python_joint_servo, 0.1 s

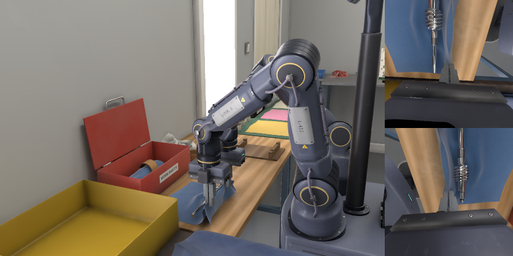R joints -23 51 39 94 -44 69 -10, 352 110 53, 0 1 -100, 100 0 0, 2. L joints 5 7 4 122 -26 53 -75, 346 256 57, 0 0 -100, -100 0 0, 2. Torso joints 421. Camera -61 1112 560, 45 -85 -28, -89 -46 -4
right.servo_j([-0.393, 0.888, 0.680, 1.645, -0.768, 1.202, -0.169])
right.gripper.move(0.002)
left.servo_j([0.090, 0.126, 0.072, 2.126, -0.450, 0.933, -1.310])
left.gripper.move(0.002)
torso.move(0.421)

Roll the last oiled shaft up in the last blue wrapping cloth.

right.servo_j([-0.385, 0.891, 0.678, 1.615, -0.765, 1.221, -0.196])
right.gripper.move(0.000)
left.servo_j([0.088, 0.148, 0.075, 2.082, -0.447, 0.954, -1.315])
left.gripper.move(0.000)
